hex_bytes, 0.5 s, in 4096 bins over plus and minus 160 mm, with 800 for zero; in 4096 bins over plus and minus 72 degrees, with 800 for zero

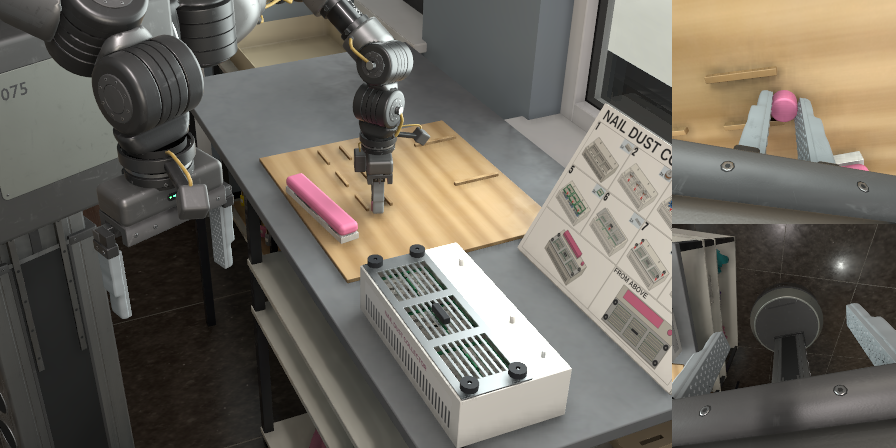R -169 554 764, 0 100 0, -74 0 -68, 110. L 66 963 1569, 0 100 0, 4 0 -100, 22. Base. Camera 988, -1 54 84, 100 1 0

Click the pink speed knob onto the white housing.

8008008008008008000008A99B84BA7FD8047F2FF4800800800
